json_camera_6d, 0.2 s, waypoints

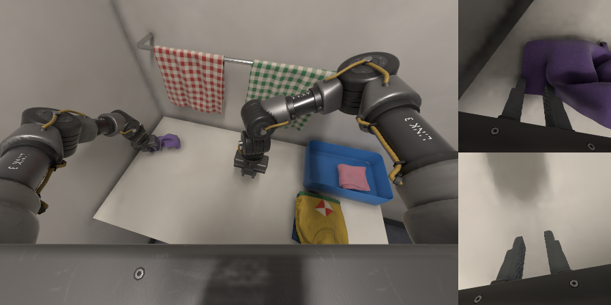R 76 84 662, 0 56 83, 96 23 -16, 28. L -411 -21 905, -5 31 95, 98 -14 10, 25. Base. Head 0 56. Camera 758, 0 -56 -83
{"right": {"position": [0.076, 0.084, 0.662], "rotation": [0.274, -0.798, 0.536, 0.962, 0.225, -0.155], "gripper": 0.028}, "left": {"position": [-0.411, -0.021, 0.905], "rotation": [-0.169, -0.939, 0.298, 0.984, -0.145, 0.102], "gripper": 0.025}, "base": [0.000, 0.000, 0.000], "head": [0.001, 0.977]}

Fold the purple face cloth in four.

{"right": {"position": [0.075, 0.084, 0.662], "rotation": [0.274, -0.798, 0.536, 0.962, 0.225, -0.155], "gripper": 0.028}, "left": {"position": [-0.411, -0.019, 0.907], "rotation": [-0.169, -0.940, 0.297, 0.984, -0.145, 0.102], "gripper": 0.022}, "base": [0.000, 0.000, 0.000], "head": [-0.009, 0.977]}
